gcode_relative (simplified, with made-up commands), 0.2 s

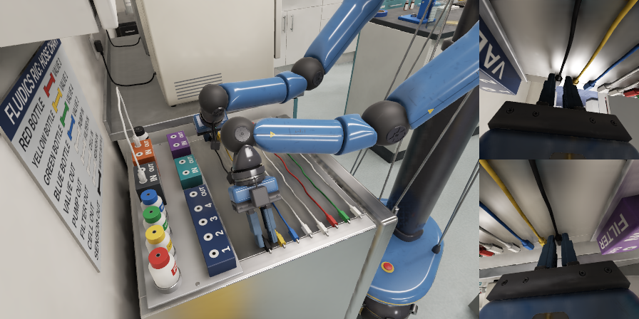R 659 -215 18, 0 -57 -82, 100 1 0, 14. L 656 221 18, 0 57 -82, -100 0 0, 19. Base. Camera 803 557 517, -23 -75 -62, -94 35 -7

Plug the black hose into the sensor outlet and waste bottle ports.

T1 G91 G1 X0.0 Y0.0 Z0.0 A0.0 B0.0 C0.0 S0.4
T2 G91 G1 X0.0 Y0.0 Z0.0 A0.0 B0.0 C0.0 S0.4
